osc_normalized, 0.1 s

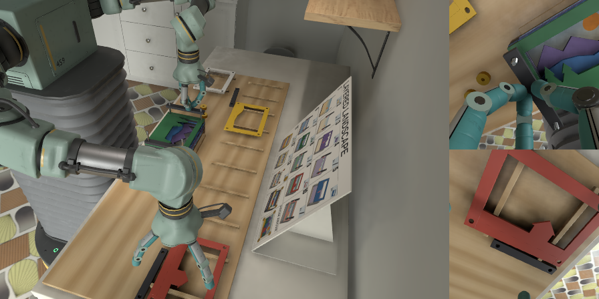R 600 -404 890, 0 0 -100, -1 -100 0, 142, tips 0 -88 143, 77 44 143, -76 44 143. L 445 68 926, 0 0 -100, -1 -100 0, 3, tips 0 17 145, 5 -2 145, -5 -2 146. Base. Camera 770 -735 1499, -19 73 -66, 96 28 3

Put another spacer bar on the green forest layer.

[0.000, 0.000, 0.000, 0.000, 0.000, 0.000, -1.00, 0.000, 0.000, 0.000, 0.000, 0.000, 0.000, 0.000, 0.000, 0.000, 0.003, 0.001, -0.022, 0.000, 0.000, 0.000, 0.65, 0.000, 0.000, 0.000, 0.000, 0.000, 0.000, 0.000, 0.000, 0.000, 0.000, 0.000, 0.000]
